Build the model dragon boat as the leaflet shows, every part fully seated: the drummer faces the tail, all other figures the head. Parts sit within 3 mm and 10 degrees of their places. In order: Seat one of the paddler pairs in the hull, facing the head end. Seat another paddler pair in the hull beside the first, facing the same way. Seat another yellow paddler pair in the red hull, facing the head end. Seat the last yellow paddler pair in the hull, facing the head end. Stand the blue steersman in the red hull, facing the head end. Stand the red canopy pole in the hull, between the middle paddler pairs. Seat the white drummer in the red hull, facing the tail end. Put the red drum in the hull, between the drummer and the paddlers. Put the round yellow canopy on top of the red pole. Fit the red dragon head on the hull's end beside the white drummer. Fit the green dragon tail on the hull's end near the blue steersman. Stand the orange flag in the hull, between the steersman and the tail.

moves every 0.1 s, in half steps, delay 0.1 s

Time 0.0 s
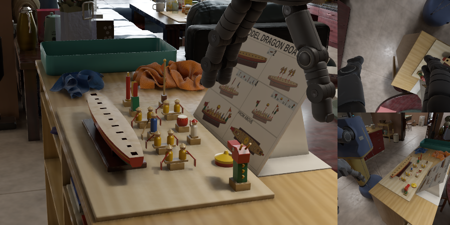C519 R531548420500600500437500578152t500408677i515590678m485590678e431439374

R496496501
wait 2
R497498497
hold
R497496497502500499500
R495496495
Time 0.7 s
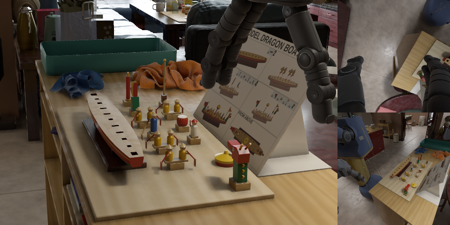C519 R532548419500600501437500578152t500408677i515590678m485590678e430439373

R496498493502502499500
R496498493
R496498493502500501500
R494498492502500499500
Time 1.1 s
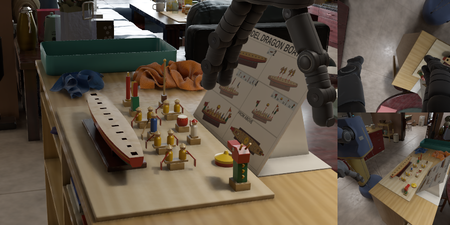C519 R531548417501600503438498578152t500408677i515590678m485590678e430441371

R494498490504502499500
R495498488504502499500
R495500488504502499500
R494502490504502499500
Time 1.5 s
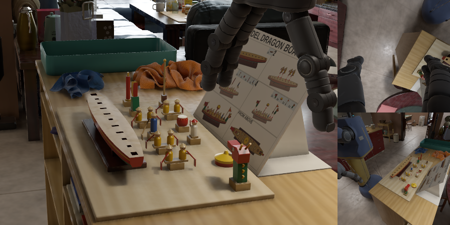C519 R531549415501600506439496579152t500408677i515590678m485590678e428443367

R493502488504502499500
R493502488504500499500
R493502488504500499500
R493502488506502500500
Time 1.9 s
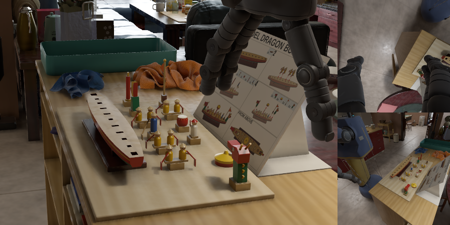C519 R530550413502600509439494579152t500408677i515590678m485590678e426446362

R494504486507502498500e500532471
R494506486507502498500e498534468
R493508488506502500500e499532473
R494508490506500500500e501530475
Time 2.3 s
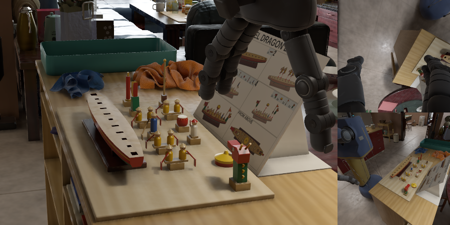C519 R530552410503599514440490580152t500408677i515590678m485590678e424451356

R494508490507500498500e499532475
R494508492507502498500e497532474
R493510494509502498500e499536473
R493512494508500500500e501538473
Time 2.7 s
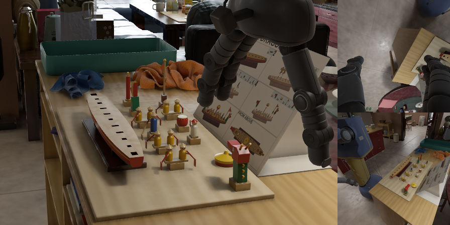C519 R529554408504598520441486579152t500408677i515590678m485590678e422457350

R493514494508500500500e503540476
R495514496509500498500e501542475
R496514501509500498500e501542475
R495516503509500498500e503544476
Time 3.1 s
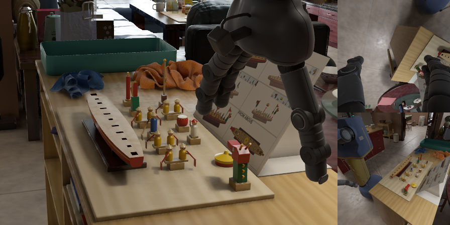C519 R529558408504596526441481578152t500408677i515590678m485590678e421465344

R495516505509498498500e503546476
R496516507511498499500e504546478
R497516510511498499500e506550479
R497516512511498499500e507550481
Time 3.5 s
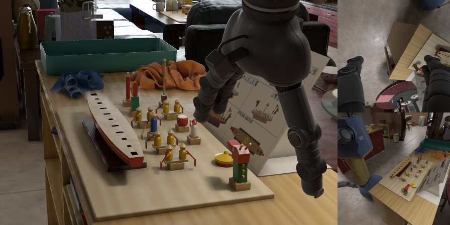C519 R529562409505594534439476576152t500408677i515590678m485590678e421474339

R498518516511498499500e509550484
R499518518511498499500e510548486
R498516522511498499500e512552487
R497516524511496499500e515554490
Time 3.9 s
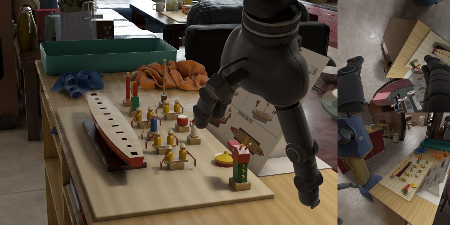C519 R529566413505591541438470573152t500408677i515590678m485590678e421484335

R500516529511496499500e515552492
R502516532509496498500e516552494
R501512535509494496500e516554494
R500512539511494497500e518554497
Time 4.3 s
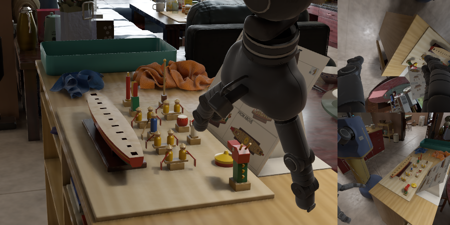C519 R530570420504588548435466568152t500408677i515590678m485590678e424495333

R501510542511494499500e521554500
R502510546511494499500e524550504
R503508551511494497500e523548506
R502504552511492497500e523548506
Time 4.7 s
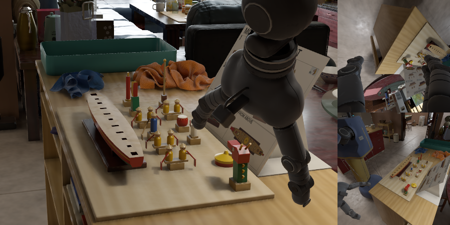C519 R531573430503584555432462562152t500408677i515590678m485590678e428505333

R502500554509492496500e528546512
R503500557509492496500e529544514
R502496561509492496500e529540516
R501494563509492496500e529538516
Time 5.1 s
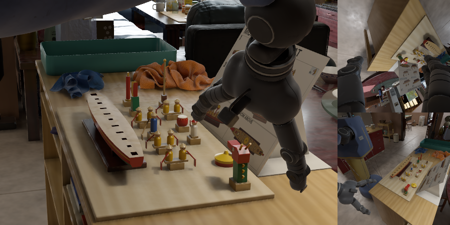C519 R532573442501580561427459555152t500408677i515590678m485590678e434514336

R501492565510490494500e530540519
R500488566510490494500
R500486568509490496500
R500482568507490496500
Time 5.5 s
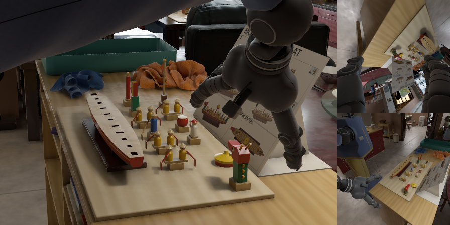C519 R532571457499575566422458547152t500408677i515590678m485590678e440521341

R499480570508490494500
R497478572508490494500
R492478573507490496500e533522532
R492480575507492498500
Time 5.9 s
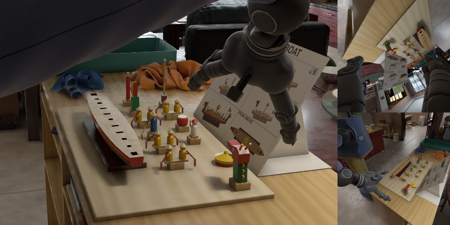C519 R532567472497572569417459539152t500408677i515590678m485590678e448527347

R490484574504492499500
R486488573501494502500e536510537
R482492572501494504500e534496536
R477490583500496508500e540490544
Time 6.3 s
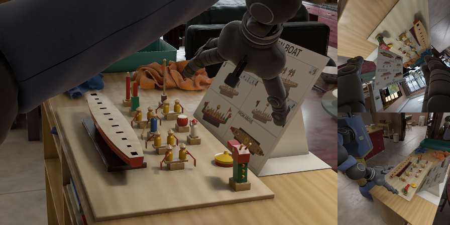C519 R531566485493571571416458534152t500408677i515590678m485590678e454530354

R472494594497496512500e547490556
R468504595494498513500e547492556
R466508586492500514500e543492555
R468510572490502514500e538492552
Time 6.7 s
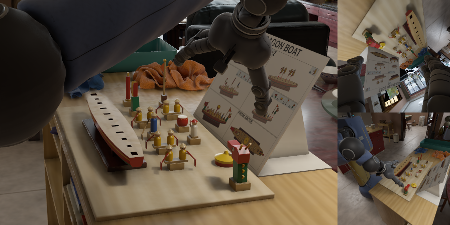C519 R525567503486572568420452535152t500408677i515590678m485590678e463527365

R469510560488502513500e538490550
R468510557488502513500e534484549
R468508557486504513500e534482551
R467508553484504512500e532478550
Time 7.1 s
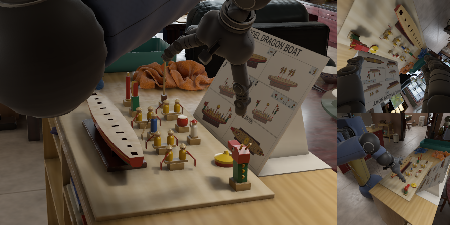C519 R518570516480576561426447541152t500408677i515590678m485590678e471524376

R467506551485504510500e528474547
R469502545485506508500e524476548
R470502540483506508500e524472550
R471504538484506506500e520468547
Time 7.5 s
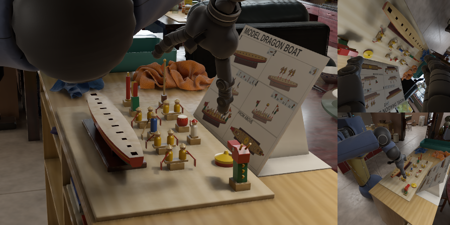C519 R512572525476582553431448550152t500408677i515590678m485590678e476518387

R474500534484506506500e518466547
R475496530484506504500e516464542
R478498527484506504500e514462545
R479496523483508502500e513462545
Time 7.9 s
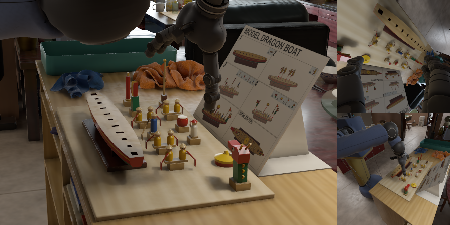C519 R507572532476586544436451559152t500408677i515590678m485590678e479510396

R482496522483508502500e511464542
R483494518484508500500e508460539
R486494515484510500500e505458535
R487492511484510500500e504460532
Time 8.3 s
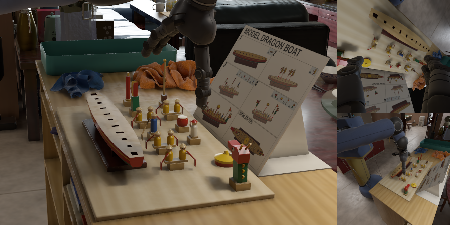C519 R504572535478591535441459569152t500408677i515590678m485590678e481501404

R487490509484510498500e503460534
R490490508486508498500e501460534
R493490504487508496500e499460533
R493490502487510496500e498464529
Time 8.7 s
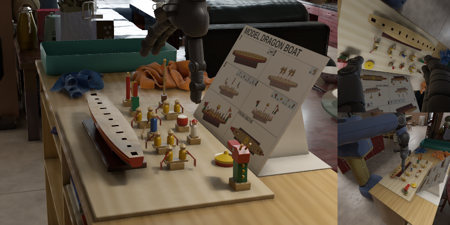C519 R503571536481595526445468577152t500408677i515590678m485590678e481492411

R494488500487510496500e496462528
R496488499487510496500e496462528
R497488497487510494500e495464526
R497486497487510494500e494466521
